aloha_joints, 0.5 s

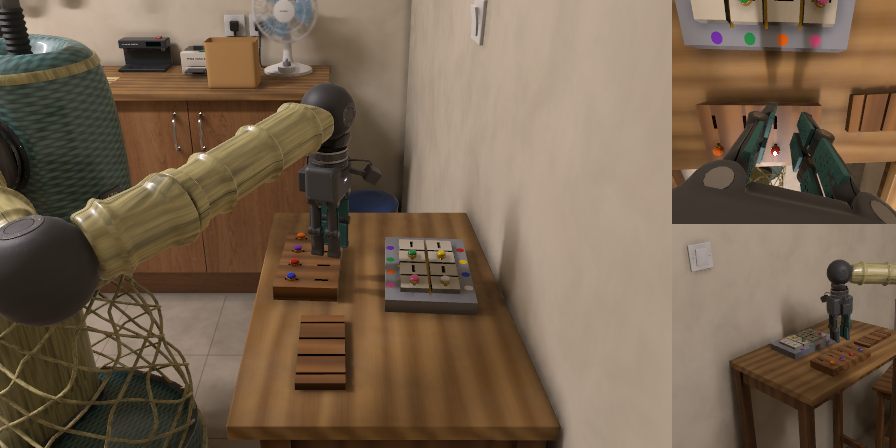R joints 95 32 96 108 96 97 -105, 678 -16 84, 1 0 -100, 1 -100 0, 30. Torso joints 499. Camera 1008 -863 571, -31 84 -45, 94 35 0
[1.656, 0.562, 1.684, 1.879, 1.680, 1.699, -1.828, 0.26, 0.499]

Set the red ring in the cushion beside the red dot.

[1.643, 0.594, 1.692, 2.012, 1.694, 1.695, -2.013, 0.26, 0.495]
